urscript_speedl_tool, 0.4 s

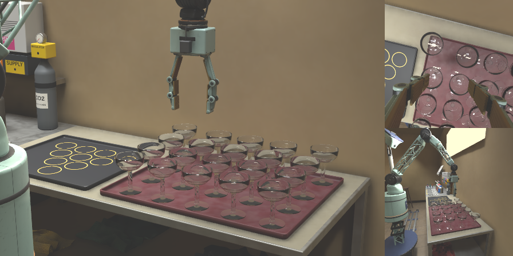R 3 458 1908, 0 100 -2, 91 -1 -42, 106. Base. Camera 1459, 0 27 96, 100 -1 0

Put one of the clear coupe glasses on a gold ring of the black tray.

speedl(in_tool([0.177, -0.138, 0.038, 0.00, 0.00, 0.00]), a=5)
rq_move(101)
set_base([0.000, 0.000, 0.000])
